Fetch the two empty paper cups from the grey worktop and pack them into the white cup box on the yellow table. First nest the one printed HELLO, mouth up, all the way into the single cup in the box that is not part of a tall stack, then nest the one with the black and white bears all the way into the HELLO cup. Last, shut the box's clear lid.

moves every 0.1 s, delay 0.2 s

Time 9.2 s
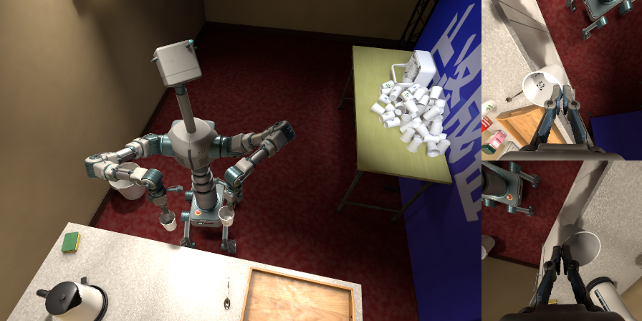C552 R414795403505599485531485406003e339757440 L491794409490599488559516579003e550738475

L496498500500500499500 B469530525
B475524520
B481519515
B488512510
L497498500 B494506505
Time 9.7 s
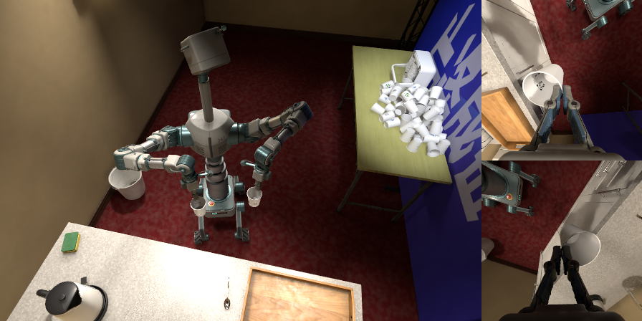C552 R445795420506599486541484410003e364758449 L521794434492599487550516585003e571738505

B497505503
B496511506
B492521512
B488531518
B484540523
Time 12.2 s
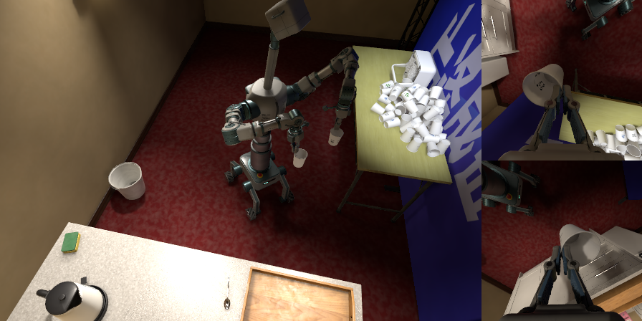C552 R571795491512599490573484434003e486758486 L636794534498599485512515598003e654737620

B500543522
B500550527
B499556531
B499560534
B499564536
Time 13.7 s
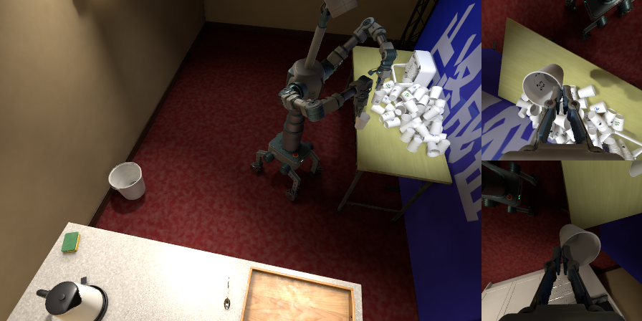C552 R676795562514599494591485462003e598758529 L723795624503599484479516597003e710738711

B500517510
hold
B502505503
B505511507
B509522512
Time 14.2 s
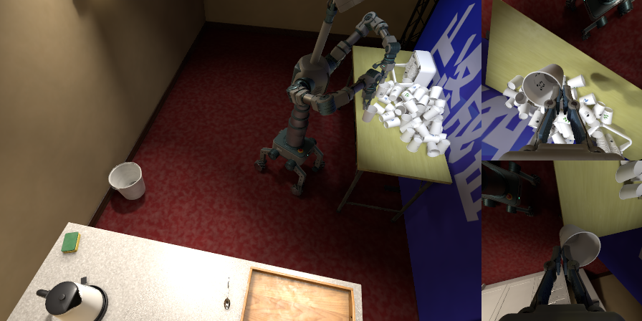C552 R689795575515599495593484466003e611758537 L732794639504599485474516595003e716737724

B512531517
B515540522
B518547527
B521551531
B522555534
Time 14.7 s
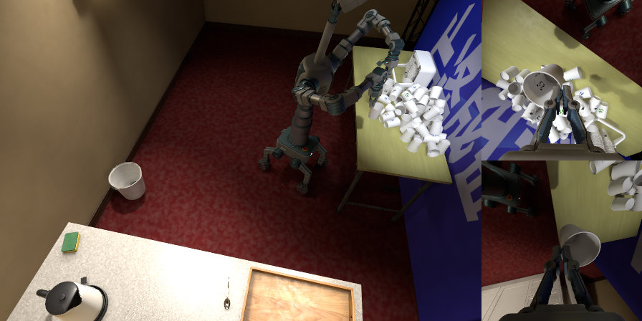C552 R704795583516599497594484471003e632757545 L744794650505599486469515594003e725739738

B524559536
B525561537
B525563538
B524563538
B524561537
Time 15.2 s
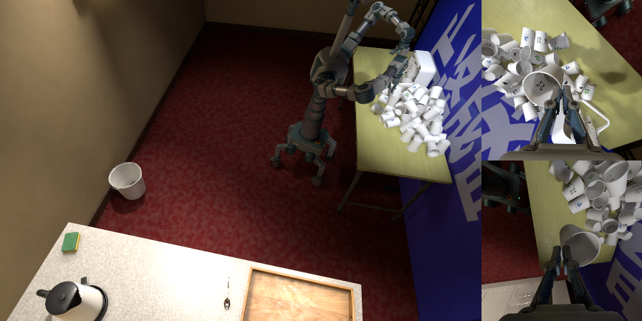C552 R739795611516599498597484482003e675757565 L771794681506599486459515590003e743739768

B523559535
B521554532
B519548529
B517542525
B514534520
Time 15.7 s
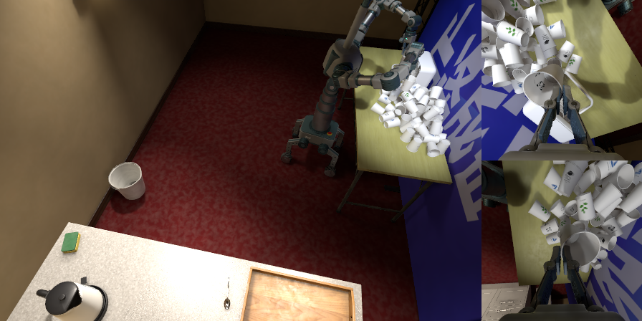C552 R779795651516599500599484497003e717757592 L800794725508599487446515583003e757738802

B511525516
B507517511
hold
hold
hold
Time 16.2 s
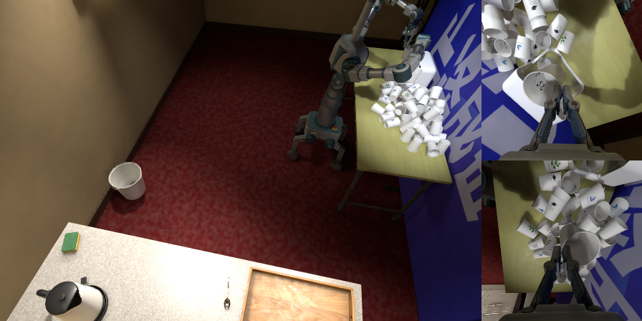C552 R795795671516599501599484504003e737758607 L811795747509599487440515579003e763737820

hold
hold
hold
hold
R499498502
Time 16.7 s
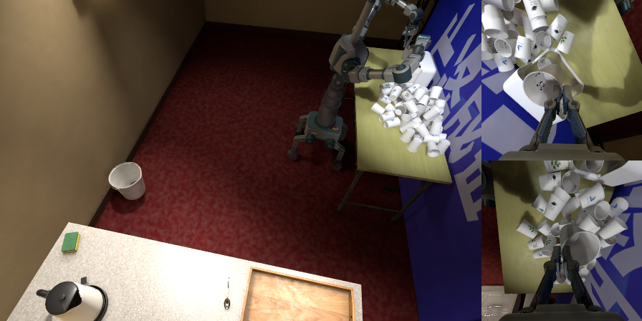C552 R794795670516599502599484504003e738758608 L810794745509599488440515579003e763738820

hold
hold
R499504508500501500500 L497500507500497500500
R500510520500503500500 L495501516500493500500
R502515532500504499500 L494503526500490500500
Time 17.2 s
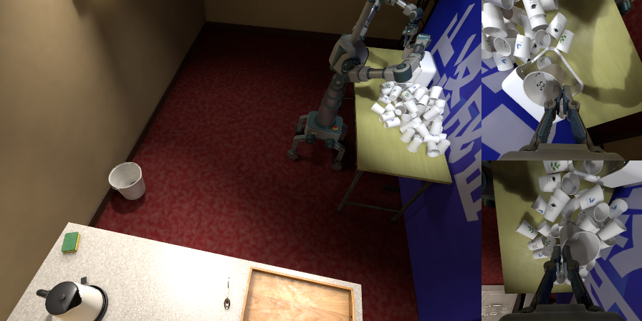C552 R795795671516599501599484504003e739757609 L811794747509599488440515579003e763738821

R503518539500505499500 L493504532501488500500
R503521543500506499500 L492505536501487500500
R503522543500506499500 L492505536501486500500
R503522543500506499500e521501535 L492504536501486500500
R502521543500506500500e520502537 L492504535501486500500
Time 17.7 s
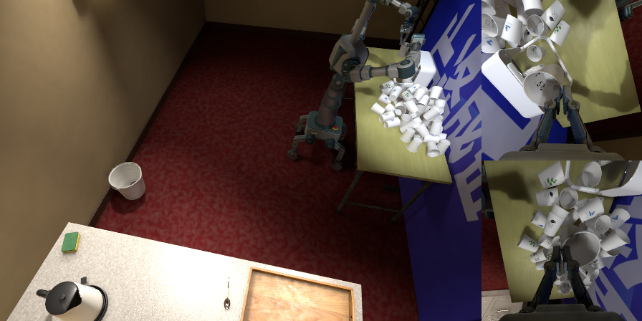C552 R797804688516599499599484496003e748758620 L808797761512599489426516566003e756744832

R502521542501506499500e519505538 L492504535501486500500
R504522541501506499500e514499541 L492504535502485500500
R509524536500505499500e508491544 L492504535502485500500
R514525529500504499500e504490542 L492504535501486500500
R520526517501502499500e508505530 L492504534501487500500
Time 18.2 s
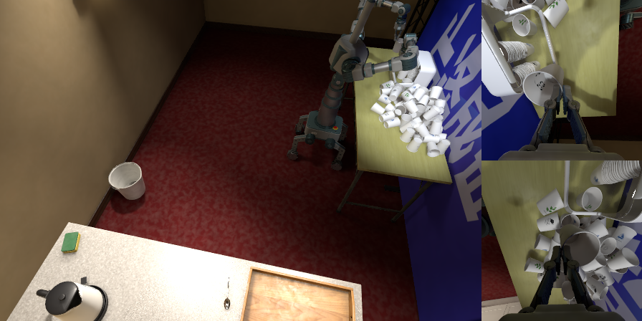C552 R799817712516599496597484485003e758758641 L805800781514599493412516544003e747758846

R526524507501501499500e511517518 L493504530502488500500e493531513
R523519500 L495503522502490501500e488511507
R516513497 L495501515502493501500
R507505497 L495498508
hold
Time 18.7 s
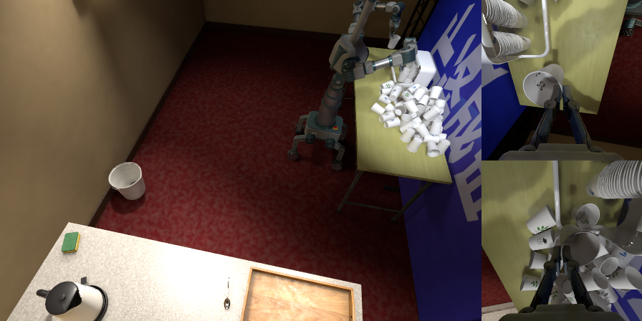C552 R811831721516599495597484480003e763760656 L802804798515599496404515523003e741774854

hold
hold
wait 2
R499498500 L499498500
hold
hold
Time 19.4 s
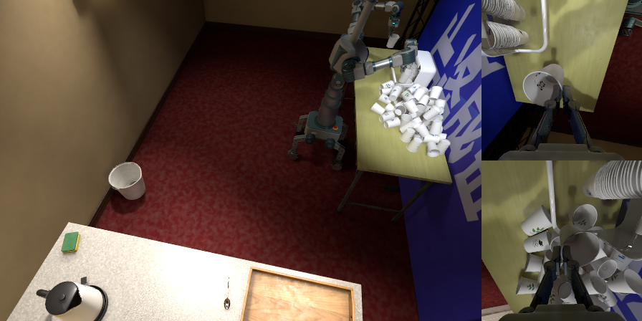C552 R813833721517599495597483481003e763762656 L801804800515599498403515520003e739773855

R499499500
hold
hold
R507498506
R516499513
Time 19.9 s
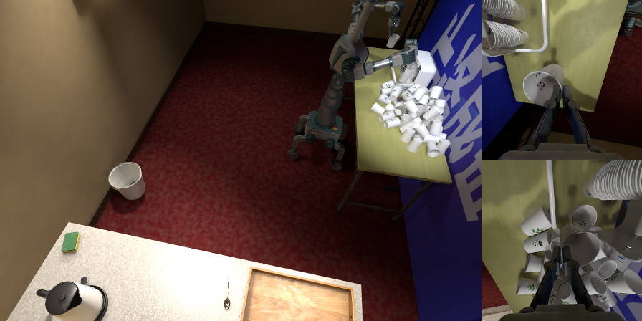C552 R813833721516599495597483481003e764762656 L801804800515599498403515520003e739774855

R522501515
R524503511
R522507504
R517512499
R509518497
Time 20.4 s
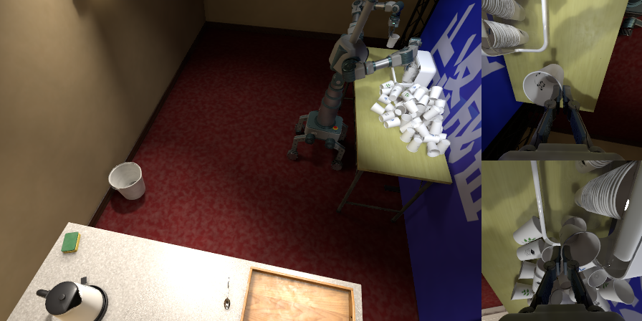C552 R822834727515599495597484480003e766768665 L801804800515599498403515520003e739774855

R501522498e503512505
R498523499
R498521499
R499520499
R498520499
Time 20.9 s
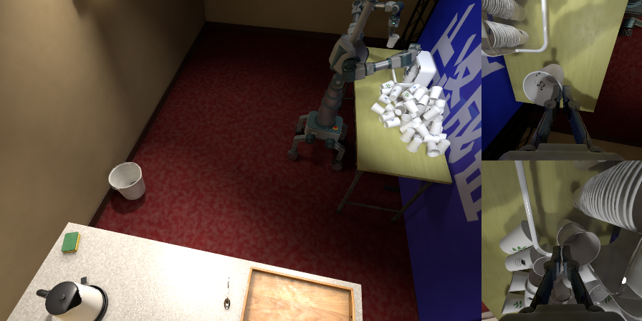C552 R827845726516599495597483481003e768775668 L801804800515599498403515520003e739774855

R498518499
R498515500501500500512
R499508500
hold
hold
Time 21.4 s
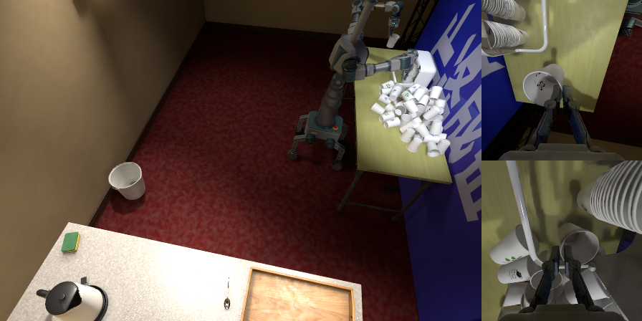C552 R827856726516599496597483480015e770781668 L801804800515599498403515520003e739774855

R498496499
R497487499
R494477499e497486502
R486471497500500499503
R477467495500500500506
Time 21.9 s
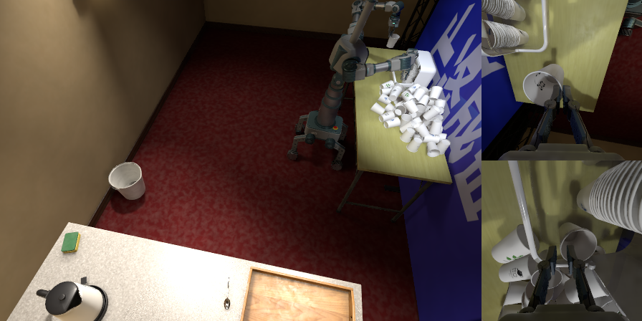C552 R827853726516599496597483480018e769780668 L801804800515599498403515520003e739774855

R469464493
R464464491500500500504
R462464489
R462465486e484467483 L499499497
R463469479e477459485 L499501488500499499500
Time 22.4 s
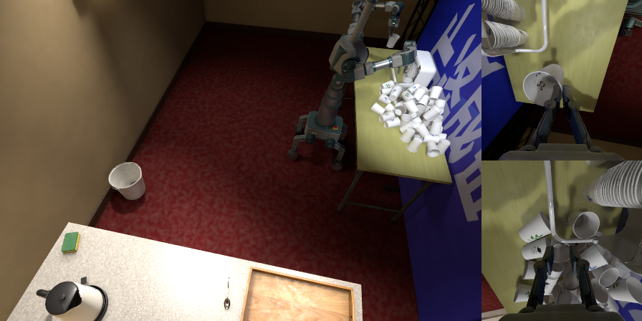C552 R813836723518598496596482481028e765765659 L801804800515599498403515520003e739774855

R464473472e472458482 L500504477
R467480464e472468475 L501508464
R471484458e474478468 L502510453
R472488455e476488463 L503511448
R473489453e476493461 L502511448
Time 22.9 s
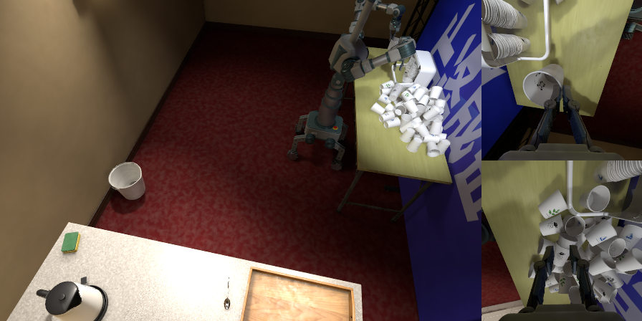C552 R794822710518598496596481481028e751744646 L802807789515599499403515520003e744767852

R473490454499500502500e474496461 L502511448
R474489455 L502511449
R475490457 L502512449
R477491460 L503512449
R481493468 L507515452e534490457
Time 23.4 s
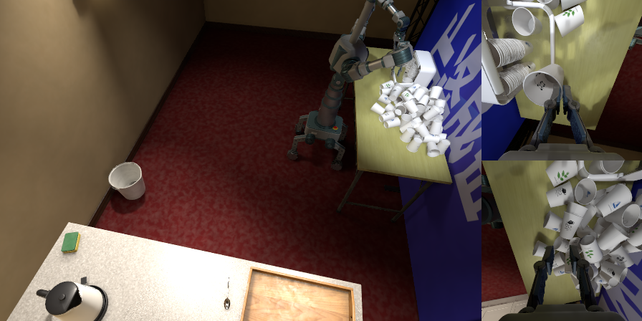C552 R780816686517598496597482481028e735739623 L804814761515599500403515520003e756744831

R487495478 L512518458e540508467
R493497490 L519522470e541522479
R498498498 L524524481e536527486
L522520489e526521489
L516514494e518516493
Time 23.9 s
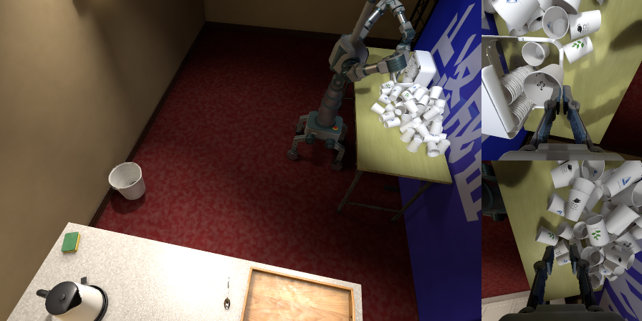C552 R773814673517599496597483481028e723741610 L811825739515599499403515520003e775741811

L508506498
hold
L499498500
hold
L500498498
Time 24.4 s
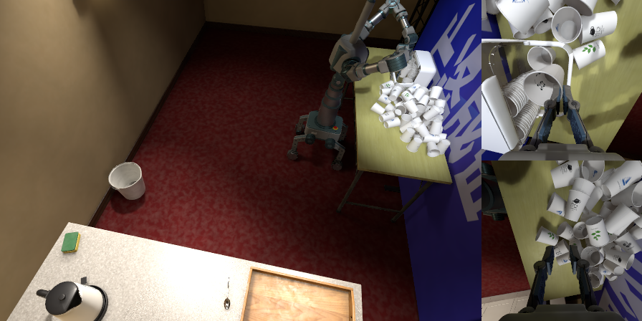C552 R773814674516599496597483481028e723741610 L817831736515599498403515520003e783748808

L504499490e509507492
L509501482500500499500e515511486
L515503480500500498500e516511483
L518504482e515512485
L516509489e515518491
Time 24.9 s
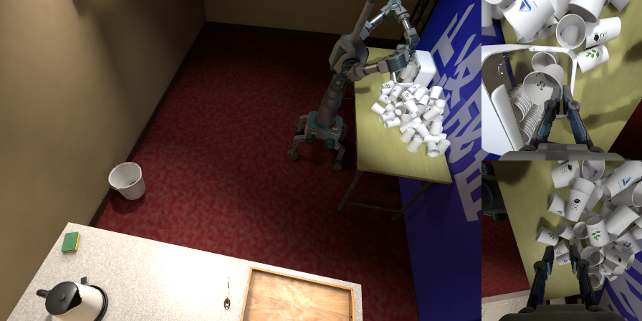C552 R773814674516599496597483481028e723741610 L819831732516599498403516520003e786750805

L513514496499500499500e512517495
L508519499e509513496
L501521500e508512495
L498521500e507510495
L498520500
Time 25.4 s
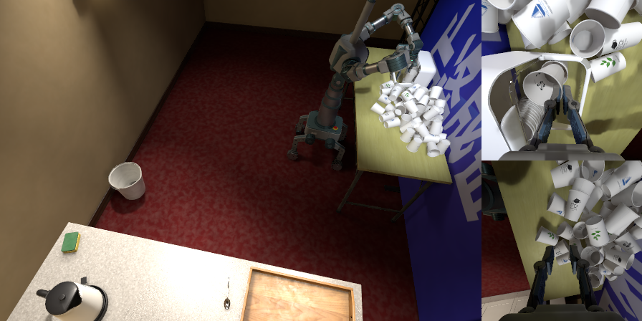C552 R773814673516599496597483481028e723741610 L827838727517599498403517520003e793758800

L499520500
L499520501
L499517500
L498514500500500500512
L499508500
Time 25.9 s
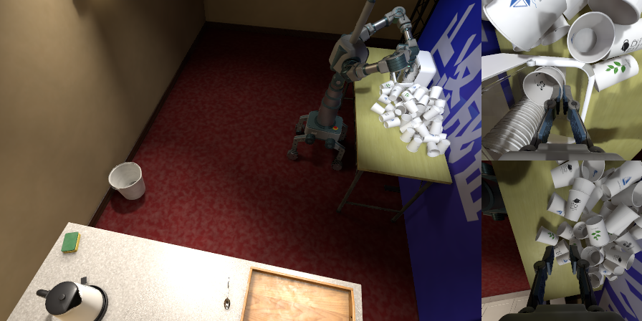C552 R773814673516599496597483481028e723741610 L827851727517598498404517520003e796762797

hold
hold
L498496500
L497486500
L494476502500500500503
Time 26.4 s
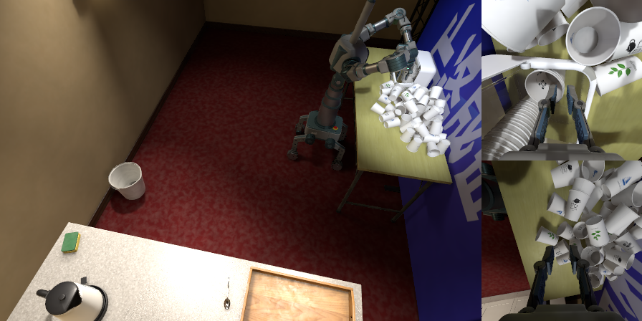C552 R773814673516599496597483481028e723741610 L827855727517598498403517520018e797764796

L487468507
L478465513500500500505e485487521
L472463518e481486527
L468462522500500500504e478488530
L468462526e475490534
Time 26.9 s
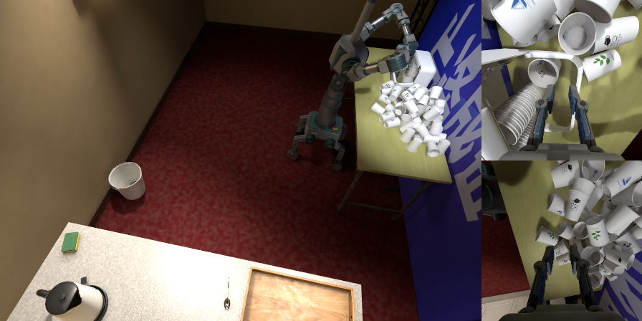C552 R773814673516599496597483481028e723741610 L820841731518598497404518520025e792758803

R500499501500500499500 L470465531501500501510e474496536
R507498509500500498500 L476470538e473505540
R516498519500500497500 L482477545501500501513e471515545
R526498529499500496500 L489484552e470526546
R533498536499500495500 L494489555501499501513e470536545
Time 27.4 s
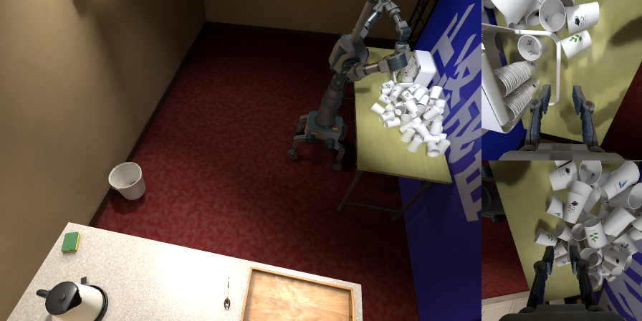C552 R776814676518598496596481481028e724740612 L806822748518598497404518520042e777755824

R536498540499500495500 L497491556e471543540
R537498541499500494500 L497492555502500501513e473547534
R536498540499500493500 L497492555502500500500
R536497538500500493500e523503543 L496492554502499500513
R536497538500500493500 L496491554
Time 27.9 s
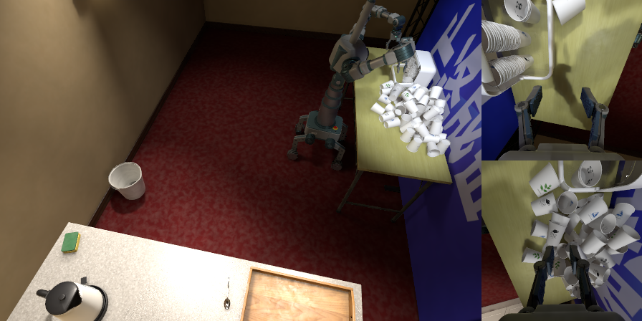C552 R795813696526596493594473481028e739738631 L803817778518598496404518520071e760776848

R535497537500500494500 L497491552502500501513
R528498531500500495500 L497494541
R522498523500499495500 L497495531e487515504
R518497519500499495500 L497495526502499500500e482500506
R519497520500500495500 L497494525502499500504e482496506
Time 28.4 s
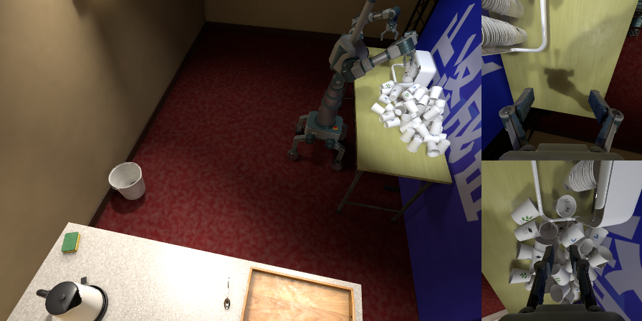C552 R812813714534594492592465481028e751742653 L803814802517598496404518520092e750804855

R526497528500500495500 L497494524e482496506
R533498533500500494500 L498496521e486497504
R535500530499500494500 L499497513
R532503521499500493500
R526505508500499493500
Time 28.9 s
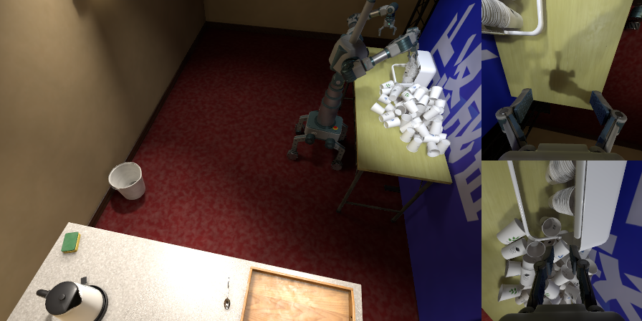C552 R828812730542590491588457482028e756749669 L802812816517598497404518520096e740804858

R519505498500499494500e506512512
R510503496e502506509
Re501504506
hold
hold
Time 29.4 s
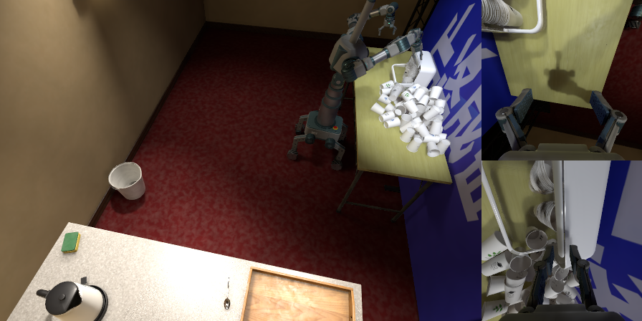C552 R839816734549587490585450483028e759756679 L802812817517598498404518520096e740803858

hold
Re509514498
R498498499e514524491
Re515528491
R499499499e514531494
Re513533496
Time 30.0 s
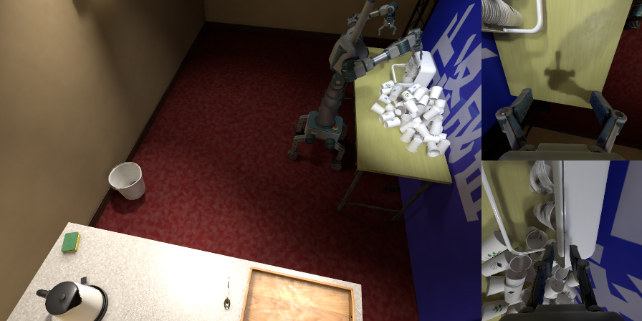C552 R839815734549587490585450483028e762760676 L802812817517598498404518520096e740804858

R498498500e511533499
R499500499e508529501
R500507496e506523501
R500513495500501499500
R499514497
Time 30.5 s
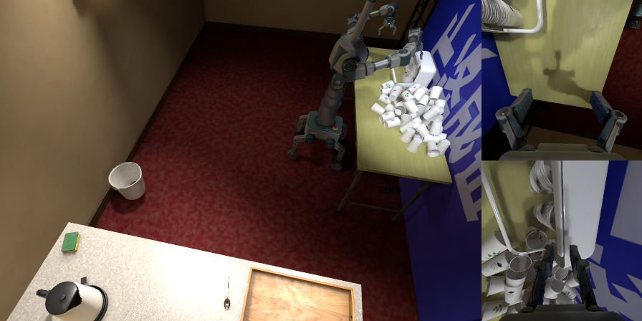C552 R839815733549587490585450483028e768775672 L802812817517598498404518520096e740803858

R496511499
R488506501499500498500
R481503502499500496500
R478503504499499494500e504520495
R478503504499499493500e506544497
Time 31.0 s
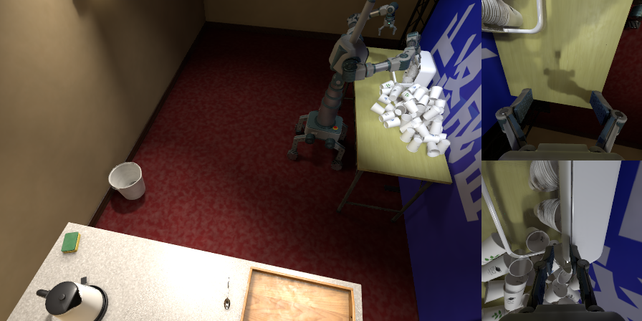C552 R838822733550586489584449482028e769780669 L802812817517598498404518520096e740804858

R479505503499500493500e505554504
R480506503498501492500e501550507
R480508504498501492500e498543509
R481508504499501493500e496536509
R482508503499501494500e495532508
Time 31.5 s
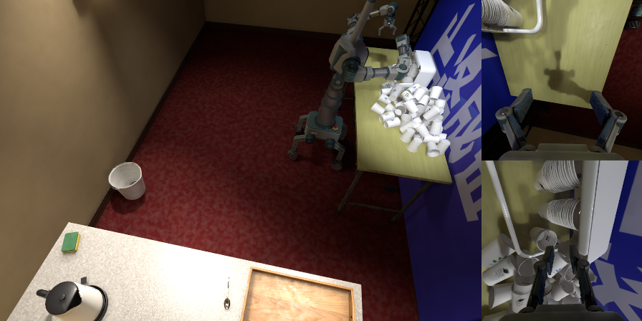C552 R827825735561579488577438484028e771799666 L802812817517598498404517520096e740804858

R484507502499500495500e496524508
R488499501e498510506
R492493501499500499500e500500506
R495493500
hold
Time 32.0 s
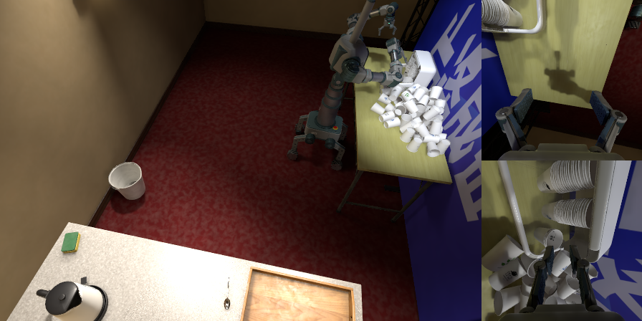C552 R819829737568572487570431485028e769814669 L802812817517598498404517520096e740803858

hold
R498499499497498501500
R498499500484484503500
R499498500470468505500
R499498499464461507500e504469493
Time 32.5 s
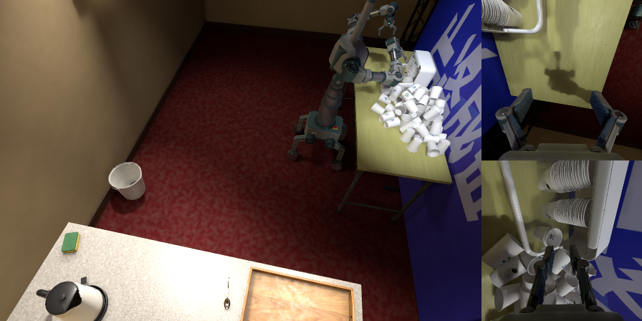C552 R818828737568572485571431487028e770813669 L802812817517598498404518520096e740804858

R498499499463461508500e503457494
R498499499462461508500
R498498499462461507500e499465498
R499498499463460508500
R499498498463460508500
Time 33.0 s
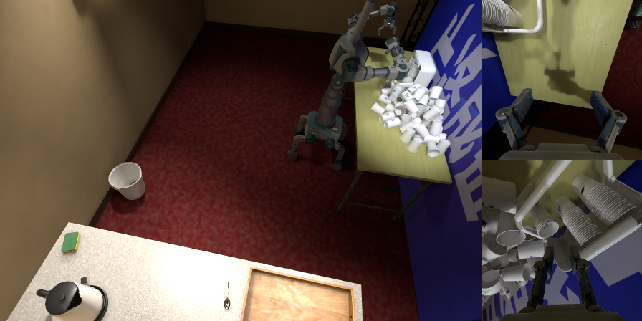C552 R818828737568572485557461572028e771795666 L802812817517598498404518520096e740803858

R498499499463460508500
R498498499463461507500
R499498499462461507500
R499499499462460507500
R498499499462460508500
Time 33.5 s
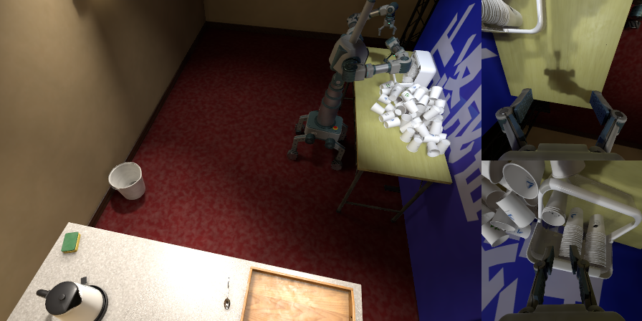C552 R818828737568572486489529595028e770781665 L802812817517598498404517520096e740803858

R499497499465463508500
R506489498477474508500
R514481497489485509500
R521474495494490511500
R525472493495490512500
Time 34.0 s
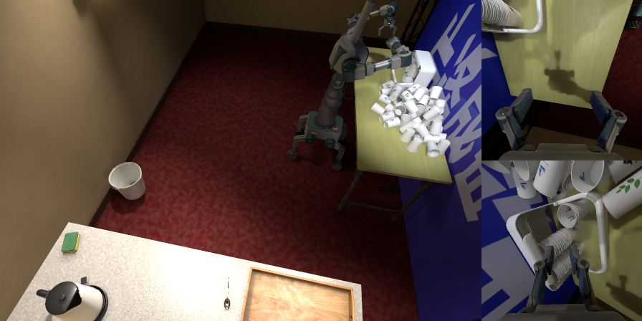C552 R818827737567573486436567538028e767772666 L802812817517598498404518520096e740803858

R528478493497492511500
R529487493498495509500
R526495494499497506500
R520499495500499503500
R510499497
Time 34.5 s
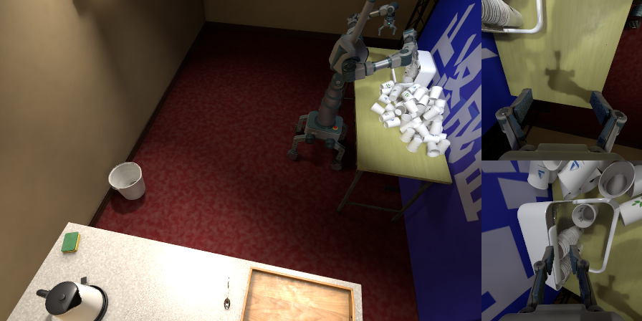C552 R833815733551585489417552518028e767771668 L802812817517598498404518520096e740803858

R502499498
hold
hold
R498505499
R498510499500501500500
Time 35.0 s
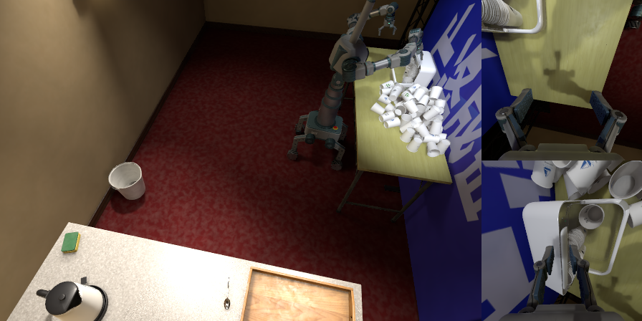C552 R839815732549587490415550518028e768773671 L802812817517598498404518520096e740803858

R499511500
R498509500
R498508499
R497507499e500501504
R490504501500500497500e500497501
